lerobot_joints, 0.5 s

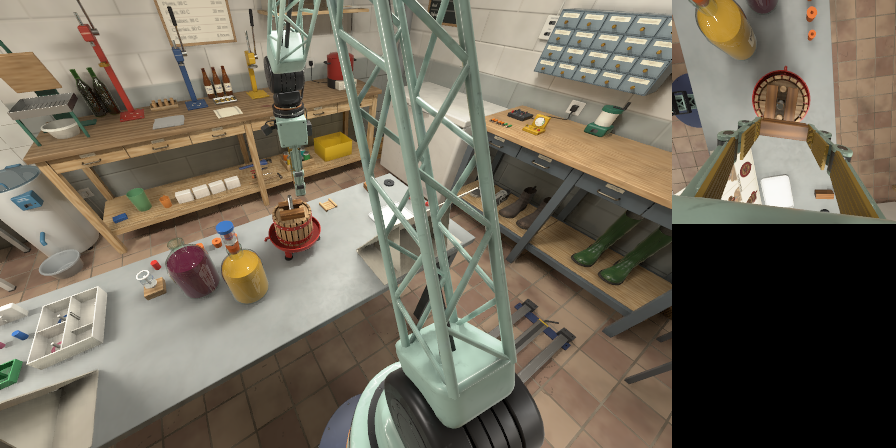R joints 7 31 105 -1 44 -81, 762 -90 1079, 1 -1 -100, 96 -26 1, 87. Torso joints 155. Camera 51 169 1588, 62 -36 -70, -50 -86 0
{"j1.pos": 6.9, "j2.pos": 30.7, "j3.pos": 104.5, "j4.pos": -0.6, "j5.pos": 44.1, "j6.pos": -81.1, "grip.pos": 49, "t1.pos": 155.0}

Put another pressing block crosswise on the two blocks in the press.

{"j1.pos": 5.8, "j2.pos": 30.4, "j3.pos": 105.3, "j4.pos": -0.1, "j5.pos": 44.3, "j6.pos": -80.7, "grip.pos": 41, "t1.pos": 155.0}
